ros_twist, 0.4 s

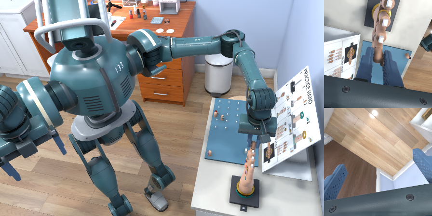R 306 -282 490, 0 0 -100, 0 100 0, 110. L 517 311 270, 1 1 -100, -78 -63 -2, 16. Base. Camera 837 -217 1036, -61 36 -70, 59 80 -10

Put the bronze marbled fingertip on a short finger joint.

right_twist: {linear: {x: 0.000, y: 0.000, z: 0.000}, angular: {x: 0.00, y: 0.00, z: 0.00}}
right_gripper: {position: 0.110}
left_twist: {linear: {x: 0.000, y: 0.000, z: -0.009}, angular: {x: 0.00, y: 0.00, z: 0.00}}
left_gripper: {position: 0.011}
cmd_vel: {linear: {x: 0.000, y: 0.000}, angular: {z: 0.000}}
